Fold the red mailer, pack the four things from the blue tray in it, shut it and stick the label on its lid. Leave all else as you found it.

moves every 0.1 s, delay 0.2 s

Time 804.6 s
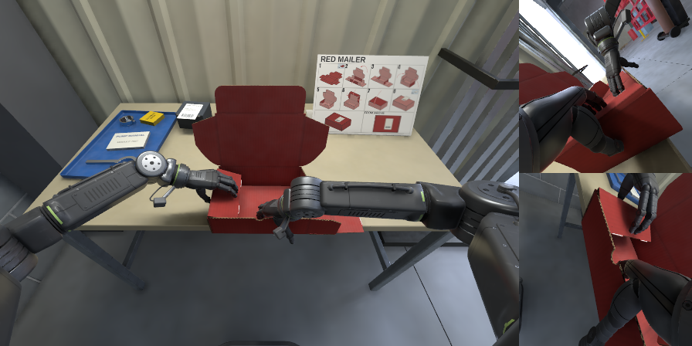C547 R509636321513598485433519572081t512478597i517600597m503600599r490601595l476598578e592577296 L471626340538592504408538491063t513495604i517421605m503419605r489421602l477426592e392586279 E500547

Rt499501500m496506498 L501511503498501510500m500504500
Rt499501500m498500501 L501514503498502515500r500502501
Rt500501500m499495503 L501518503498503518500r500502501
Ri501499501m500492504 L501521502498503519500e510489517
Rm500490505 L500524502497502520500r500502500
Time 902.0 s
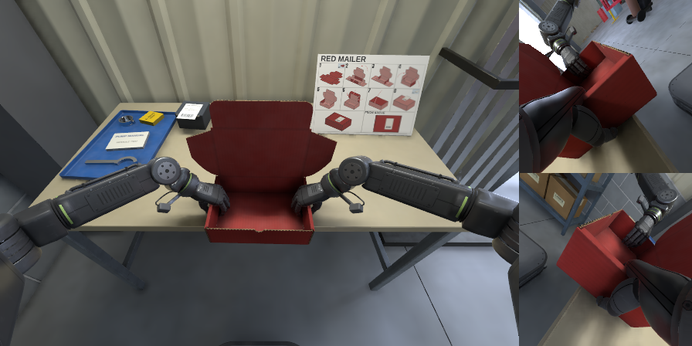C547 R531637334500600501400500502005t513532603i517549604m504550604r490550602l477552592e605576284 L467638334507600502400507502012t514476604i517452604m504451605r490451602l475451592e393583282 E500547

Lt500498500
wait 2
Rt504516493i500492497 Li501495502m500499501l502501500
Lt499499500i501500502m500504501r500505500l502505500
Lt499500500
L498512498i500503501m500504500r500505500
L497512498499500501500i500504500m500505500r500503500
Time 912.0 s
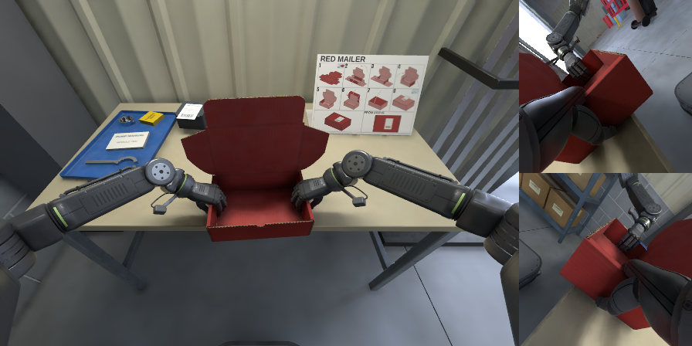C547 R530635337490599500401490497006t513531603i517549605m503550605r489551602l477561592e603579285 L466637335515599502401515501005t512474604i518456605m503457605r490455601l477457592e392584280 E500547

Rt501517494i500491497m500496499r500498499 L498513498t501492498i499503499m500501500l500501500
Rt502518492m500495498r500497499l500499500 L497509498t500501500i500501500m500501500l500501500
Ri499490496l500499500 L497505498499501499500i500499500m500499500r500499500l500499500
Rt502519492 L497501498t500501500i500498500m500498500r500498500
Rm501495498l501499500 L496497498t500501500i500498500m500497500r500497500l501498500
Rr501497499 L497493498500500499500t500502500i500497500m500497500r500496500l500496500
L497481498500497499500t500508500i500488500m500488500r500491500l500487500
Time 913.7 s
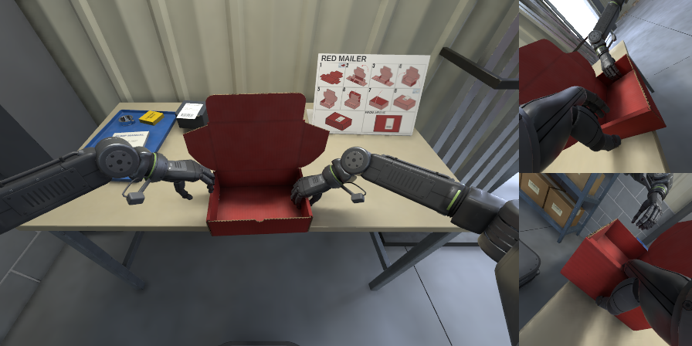C547 R530635340490599500401490497005t513532603i517549605m504550605r490550602l477559592e602579285 L459610333514599507410515459041t512488604i518434605m503435605r490434602l477433592e380571269 E500547

R498499533 L486488520496476505500
R498499532e470499522 L486487520496476506500
R498499533e468497521 L487487520496476506500
R499499527 L490489516497481505500
L494494509499489503500
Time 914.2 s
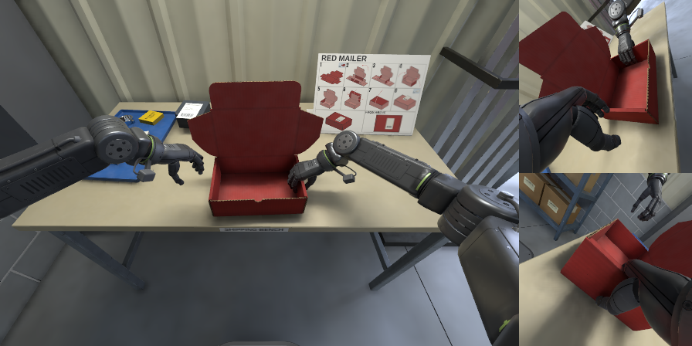C547 R529635356490599499401490497005t513532603i517549605m504550605r490550602l477559592e591580294 L452605343503600503431504428041t512488604i518434605m503434605r490434602l477433592e381567272 E500547

hold
Rt501518492m500494497
R500499499
hold
hold
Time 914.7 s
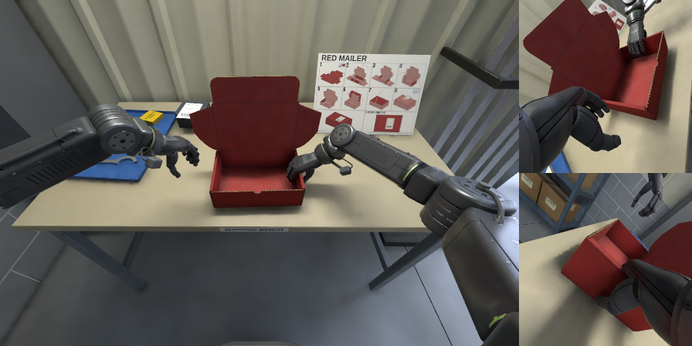C547 R529635361490599500401490497004t513532603i517549605m504549605r490550602l477559592e584579298 L450603346499600502441501419041t512488604i518434605m503434605r490434602l477433592e383565275 E500547

B501502498
B504509494
B507519487
B511529480
B515538473
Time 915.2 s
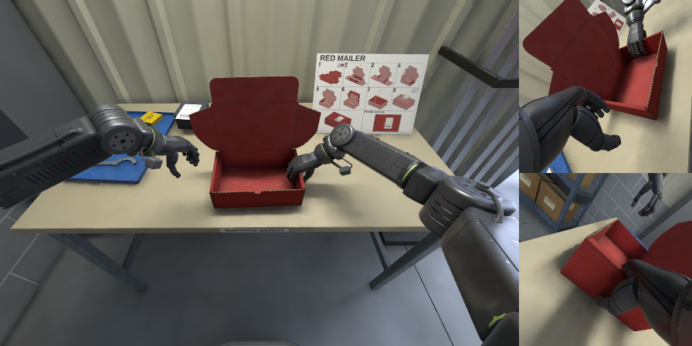C547 R528635361490599500401490497004t513532603i517549605m503549604r490550602l477559592e583579298 L449603346499600502441501419041t512488604i518434605m503434605r490434602l477433592e382565274 E500547

B519546468
B522552464
B523556461
B525559458
B526561456
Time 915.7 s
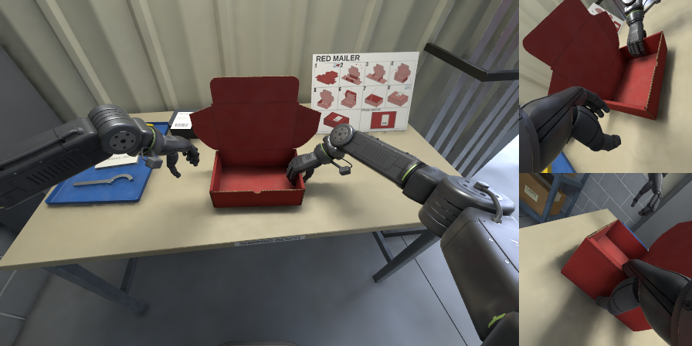C547 R529635361490599500401490497004t513532603i517549605m503549604r490550602l477559592e585579298 L450603346499600502441501419041t512488604i518434605m503434605r490434602l477433592e385565272 E500547

B526561457
B525559458
B523555461
B521550464
R502499498500500501500 B518544469
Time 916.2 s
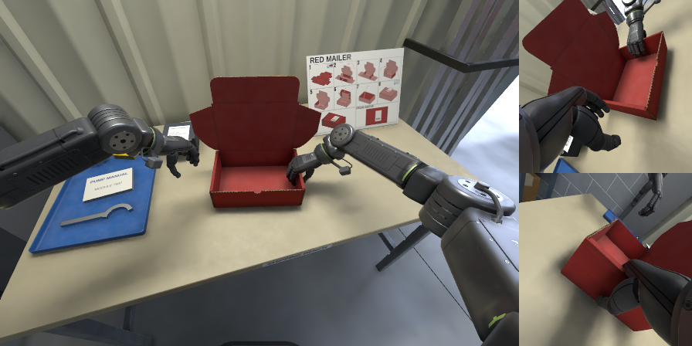C547 R529635361490600500401490497004t513532603i517549605m503549604r490550602l477559592e586579298 L450603346500600502441501419041t512488604i518434605m503434605r490434602l477433592e386565272 E500547

B515537474
B511528480
B507518487
B503508494
hold
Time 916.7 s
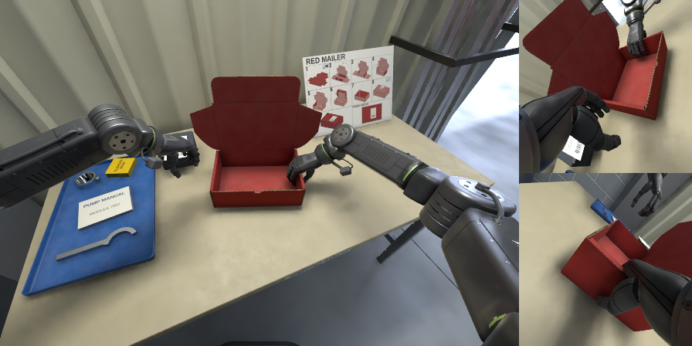C547 R530635361490599500401490497004t513532603i517549605m503549604r490550602l477559592e586579297 L451603346500600501441501419041t512488604i518434605m503434605r490434602l477433592e385565273 E500547

hold
hold
hold
hold
hold
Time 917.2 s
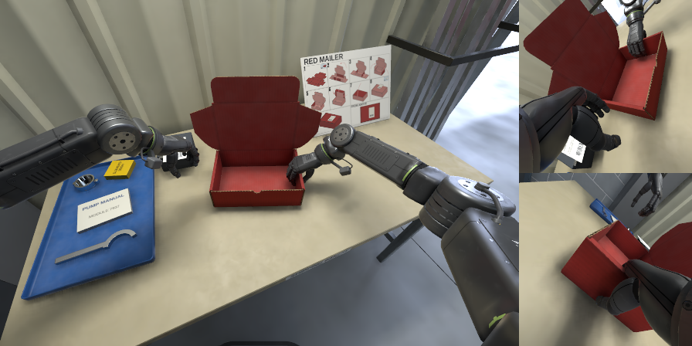C547 R529635361489599500401489497004t513532603i517549605m503549604r490550602l477559592e584579298 L450603346499600502441501419041t512488604i518434605m503434605r490434602l477433592e382565275 E500547

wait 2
Rt501517493r500498499 Lt500503501i500495500m500499501
Lt500516500i500481497m500488499r499494500l499498499
Lt500531494i500468492m500472495r499482499l499490498
Lt500536487i499467489m500464490r500467492l498477491
Lt500528485i499474487m500469488r500465488l498471484
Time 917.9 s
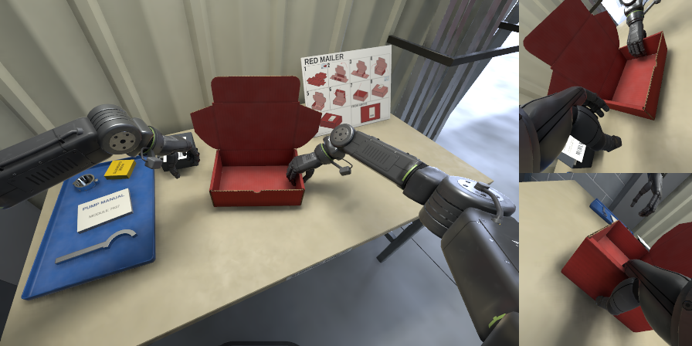C547 R529635361490599500401490497005t513532604i517549605m503549604r490550602l477559592e584579298 L450603346499600502441501419050t512492605i518428605m503431605r490433602l477432592e383565274 E500547

Lt500515489l499477485
Lt501505495m500491494r500487493l499484486
Lt501502497r500493496
Rt500515494i500492497m500495498r500499500 L499499498t500499501i500502502m501502502r500501501l501501501
R500498500t500506498i500497499m500498499 L490499492499495500500t500493506i500508506m501509507r500508506l502508508
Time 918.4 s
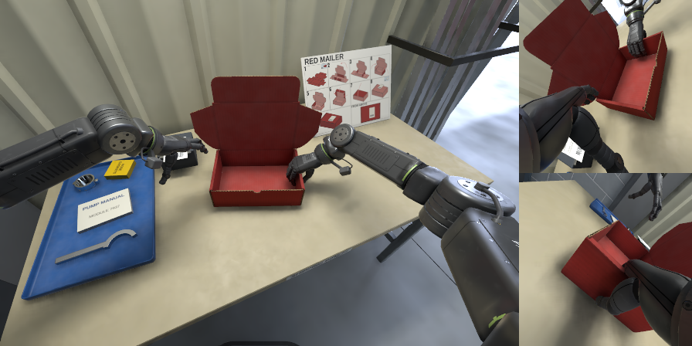C547 R529635361490599500401490497005t513532604i517549605m503549604r490550601l477559592e584579298 L450603346499600502441501419081t512530590i517391591m503391593r489393590l475399575e383565274 E500547

R500497501500500502500t500499500i500501500m500501500r500501500 L478500484499488499500t500488509i500512509m500512509r500512509l502509509
R500496502500501502500t500499500i500501500l500501500 L467501477499482499500t500489508i500513509m500513509r500512508l501509508
R501495502500501502500t500499500i500502500m500502500r500502500l500503500 L461502473499480500500i500512508m500513508r500512507l500510508
R501486502500502502500t500499500i500502500m500503500r500503500l500504500 L458504471499478500500i500513507m500513505r500512505l500510507
R502474501500503502500t500496500i500504500m500505500r500505500l500505500 L458506471500478500500t500496502i500514504m500513502r500511503l500509506
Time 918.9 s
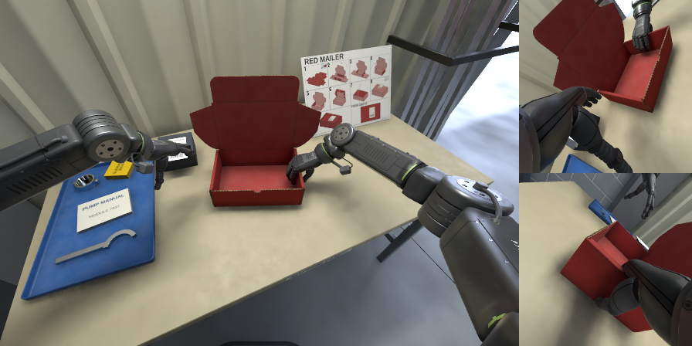C547 R529635362488599500401488497008t513530604i517550605m503550605r490551602l477559592e583579298 L443603341500600501452501412081t513521598i517401599m503401600r489401597l476405581e378564268 E500547

R505463498501506503500t500488500i500510500m500510500r500510500l500508500 L458508471500478500500t500495503i500513502m500512500r500510501l501509505
R511458496501510504500t500485500i500513500m500512500r500512500l500510500 L459510471500478501500t500492503i500510500m500512500r500511500l501509504
R516458495501515506500l500506500 L459512471499478501500t500490503i500511500m500512500r500512500l501509503
R521462494501518508500r500505500l500503500e536487479 L460514472499478500500t500488502i500512500m500512500r500513500l500510502
R524471494501519510500l500499500 L460515472499478500500t500489501i500512500m500512500r500513500
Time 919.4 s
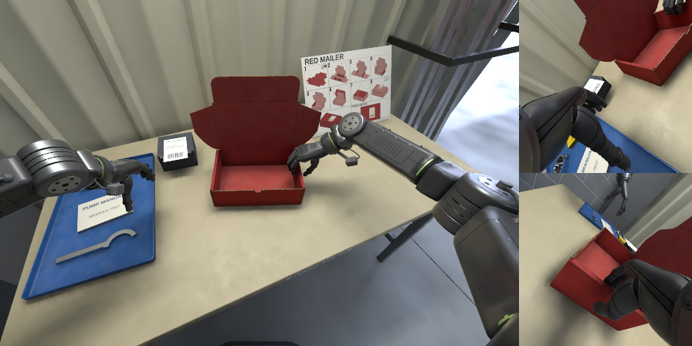C547 R531623362484599501401484505028t513519604i517560605m503560605r490561602l477569592e590575296 L424606329500600501485501401079t513513602i517422605m504421605r489419602l477420590e371559248 E500547

R527479495502519510500l500497500 L461517472500478500500t500486500i500505500m500505500r500505500l500505500
R529486495503519510500l500496500 L461519473500478501500t500487500i500504500m500504500r500505500l500505500
R530489495504519510500 L462520473500478501500t500488500
R530490496505519510500 L463520475499481501500t500497500i500503500m500502500
R529491496505518510500 L467519477499486500500t500499500i501501500
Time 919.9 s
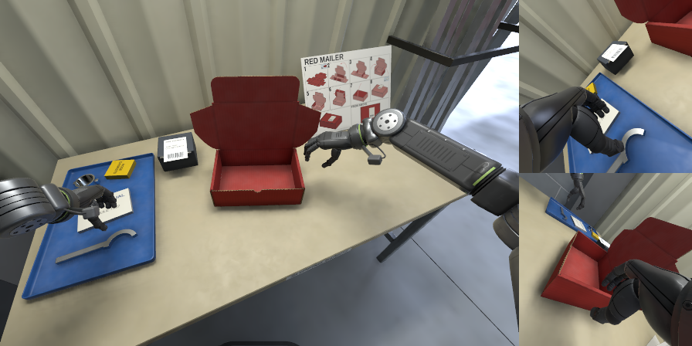C547 R541610361473596511410471532039t513513604i517565605m503565605r490566602l477569592e606572284 L405614316500600501520501402046t513494604i517435605m504435605r489434602l477432592e369552231 E500547

R521494497503513507500 L477513484500492500500t500496500
R511497498 L489507491t500491499i500504499m500502499
Lt500499500i499500500m499500500e500503498
Lt500499500i500499500m500499500
hold
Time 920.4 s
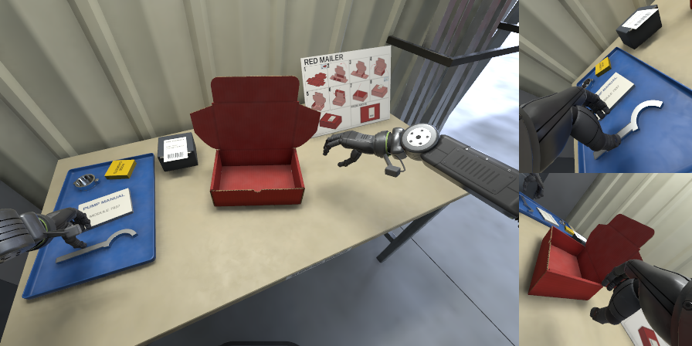C547 R551607361465591524424458550039t513513604i517565605m503565605r490566602l477568592e615572273 L392621308500600500539500408035t513485604i518438605m504437605r489436602l477434592e370547224 E500547

R500499498 L500499499
L500500499
L500511499500499500500
L501526499500498500500
L501533499500498500500
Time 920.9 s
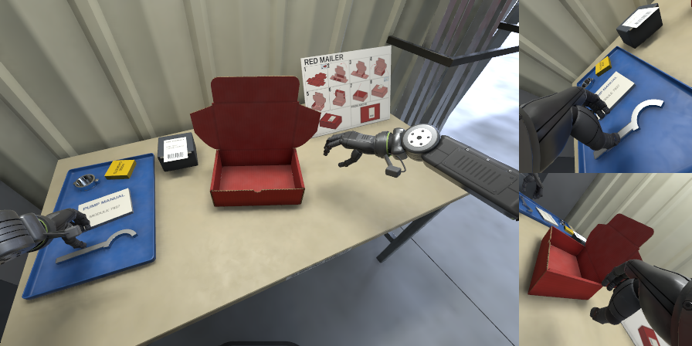C547 R551607360465591523424458550039t513513604i517565605m503565605r490566602l477568592e615572273 L392622308500600500539500408036t513485604i518437605m504436605r489436602l477434592e370548224 E500547

L501530500
L500523499
L501518499
L500511499
L501505499
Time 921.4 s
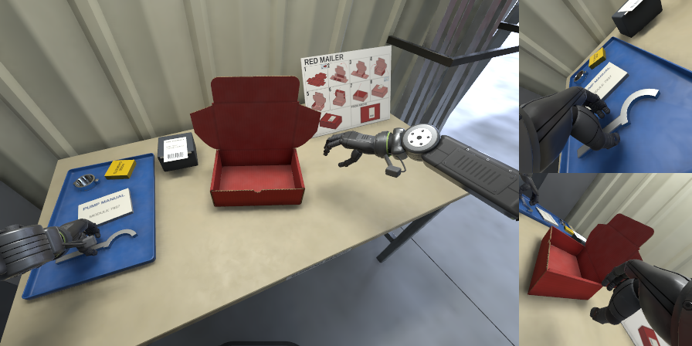C547 R551607360465591523424458550039t513513604i517565605m503565605r490566602l477568592e615572273 L393634308500600500541500409036t513484604i518437605m504436605r489436602l477434592e369552229 E500547

hold
hold
Lt500496500i500504500m500504500r500504500l500504500
Lr500505500
Lt500496500i500504500m500504500r500505500l500505500
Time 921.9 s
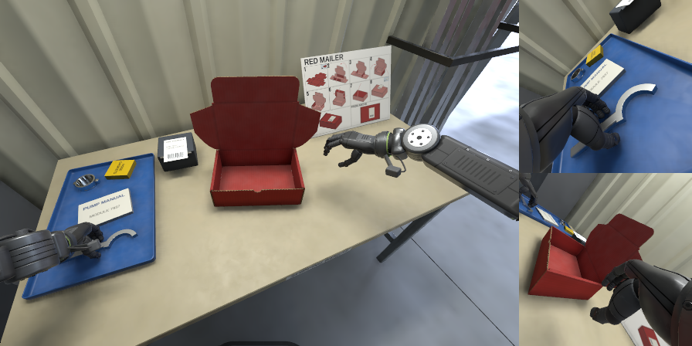C547 R551607360465591523424458550039t513513604i517565605m503565605r490566602l477568592e615572273 L393637308500600500541500409035t513484604i518437605m504436605r489436602l477434592e369553231 E500547

Lt500496500i500504500m500504500r500505500l500505500
Li500504500m500504500r500505500l500505500
Lt500496500i500504500m500504500r500505500l500505500
Lt500496500i500505500m500504500r500505500l500505500
Lt500496500i500504500m500504500r500505500l500505500
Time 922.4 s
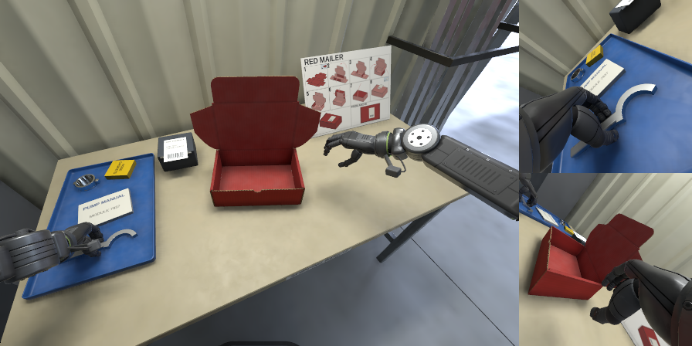C547 R551607360465591523424458550039t513513604i517565605m503565605r490566602l477568592e615572273 L393637308500600500541500409024t513479604i518443605m504443605r489444602l477442592e369553231 E500547

Lt500496500i500505500m500504500r500505500l500505500
Lt500495500i500505500m500505500r500505500l500505500
Lt500495500i500505500m500505500r500505500l500506500
Lt500500499i499500500m500505500r500500499l500506500
Lt500495499i500502499m500500499r500502499l500503500
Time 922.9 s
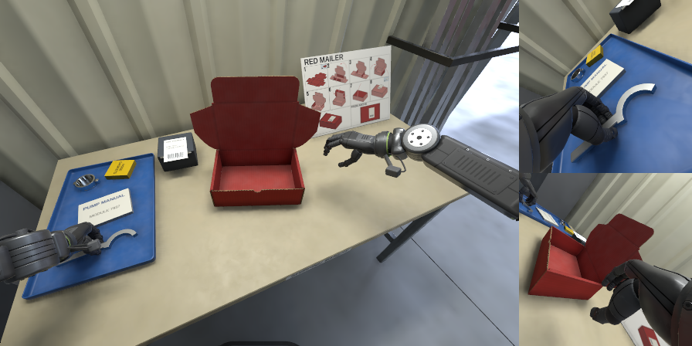C547 R551607360465591523424458550039t513513604i517565605m503565605r490566602l477568592e615572273 L393637308500600500541500409014t513476605i518449606m504449605r489451603l477450592e369553231 E500547

Lt501486496i500507498m500501499
Lt502478493i500511496m500503498
Lt502475491i499512496m500505498r501503499
Li499513495m500506497r501504499
hold
hold
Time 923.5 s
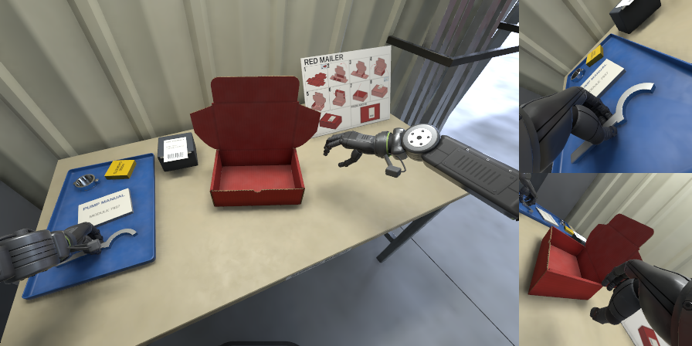C547 R551607360465591523424458550039t513513604i517565605m503565605r490566602l477568592e615572273 L393637308500600500541500409011t513474605i518450606m503450605r489451602l476454592e369553231 E500547

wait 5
L500498499
L500491499
L500484499
L502477498
L504471496t501477491m501505498r500505498
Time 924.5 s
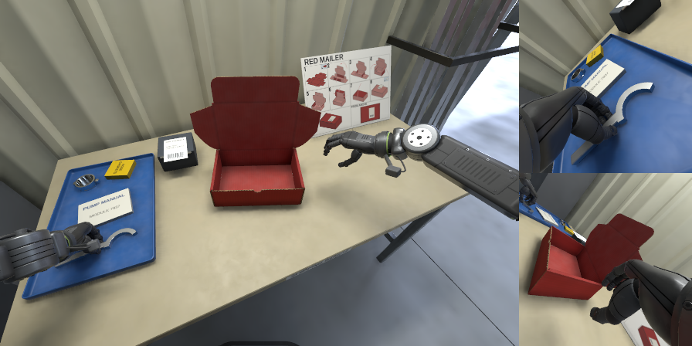C547 R551607360465591523424458550039t513513604i517565605m503565605r490566602l477568592e615572273 L393636308500600500541500409011t513474605i518450606m503451605r490452602l476454592e369553230 E500547

L506467494
L506469494
L504480496
hold
L500498499
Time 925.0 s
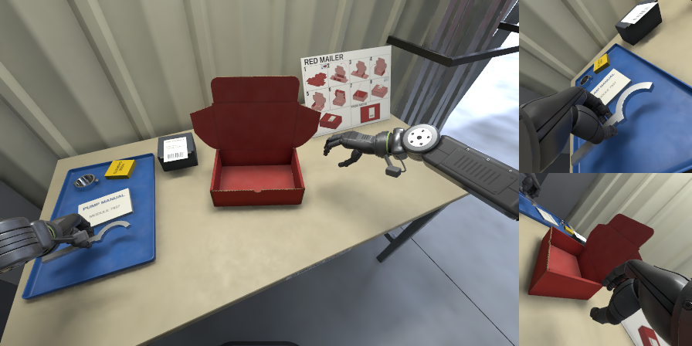C547 R551607360465591523424458550039t513513604i517565605m503565605r490566602l477568592e615572273 L394624306500600500541500409011t513474605i518450606m504451605r489452602l476454592e370548224 E500547

hold
hold
L517487501500503500500
L533476505500507500500
L546470511500510500500
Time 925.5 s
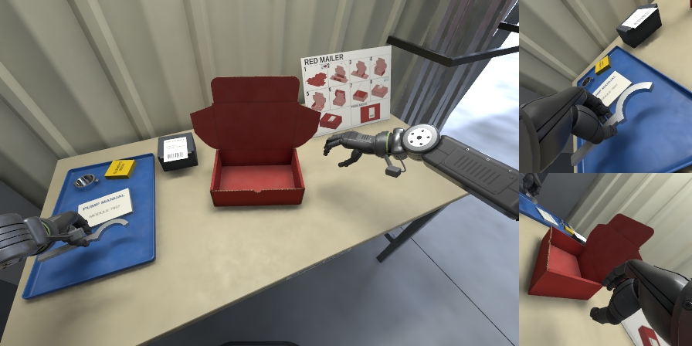C547 R551607360465591523424458550039t513513604i517565605m503565605r490566602l477568592e615572273 L395622306500600500541500409011t514474605i518450606m504451605r489452602l476454592e370548223 E500547

L550472516500511500500
L551478522500511500500
L551485527500512500500
L550491531500512500500
L550494534500511500500
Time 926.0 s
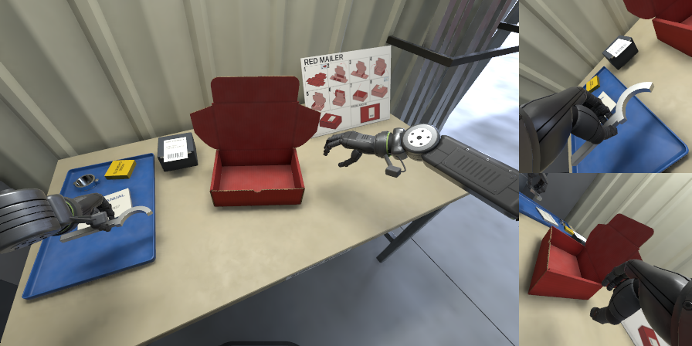C547 R551607360465591523424458550039t513513604i517565605m503565605r490566602l477568592e615572273 L413611312500600500528500404011t514474605i518450606m504451605r489452602l476454592e369553234 E500547

L550496534501511500500e519524561
L551497533501511499500e523518558
L551498531501511499500e527509556
L552498530500511500500e529498555
L553499529501511500500e532488553
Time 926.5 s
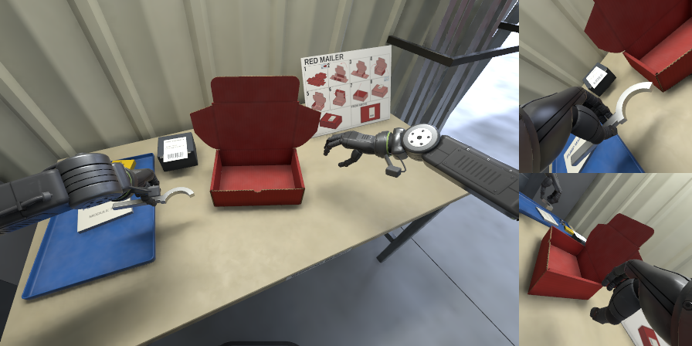C547 R551607360465591523424458550039t513513604i517565605m503565605r490566602l477568592e615572272 L436608327500600500510500401011t514474605i518450606m504451605r489452602l476454592e375565261 E500547

L553499529501511500500e533481549
L553499528501511499500e536478545
L553499527501511500500e538483541
Re500498501 L553500526501511500500t500478491i498514494r501505498e542493537
L553503525501510499500e543500533
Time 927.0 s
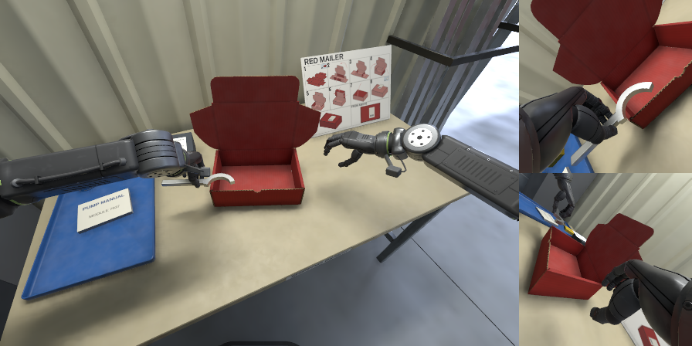C547 R551607360465591523424458550039t513513604i517565605m503565605r490566602l477568592e615572272 L460608341500600499493499400011t514474605i518450606m504451605r489453602l476454592e390560285 E500547

L554507524501507499500
L552513521
L544526515
L534540509
L521550504e525527506
